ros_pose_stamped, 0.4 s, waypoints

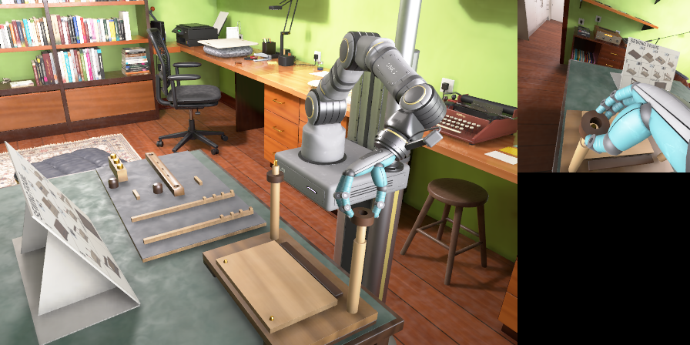R 355 495 248, 23 36 -90, 86 -51 1, 31, tips 12 17 104, 20 61 105, 5 60 105. Base. Camera 829 972 620, -44 -79 -42, -87 49 0
pose: {position: {x: 0.3551, y: 0.4955, z: 0.2479}, orientation: {x: -0.848, y: -0.482, z: -0.195, w: 0.103}}
gripper: {position: 0.0308}
thumb: {thumb_x: 0.0122, thumb_y: 0.0173, thumb_z: 0.1042}
index: {index_x: 0.0198, index_y: 0.0610, index_z: 0.1051}
middle: {middle_x: 0.0050, middle_y: 0.0604, middle_z: 0.1048}
base: {forward: 0.0000, left: 0.0000, turn_left: 0.000}

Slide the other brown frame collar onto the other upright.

pose: {position: {x: 0.3553, y: 0.4959, z: 0.2139}, orientation: {x: -0.848, y: -0.482, z: -0.195, w: 0.102}}
gripper: {position: 0.0162}
thumb: {thumb_x: 0.0141, thumb_y: 0.0339, thumb_z: 0.1003}
index: {index_x: 0.0187, index_y: 0.0520, index_z: 0.1031}
middle: {middle_x: 0.0050, middle_y: 0.0533, middle_z: 0.1028}
base: {forward: 0.0000, left: -0.0002, turn_left: 0.000}
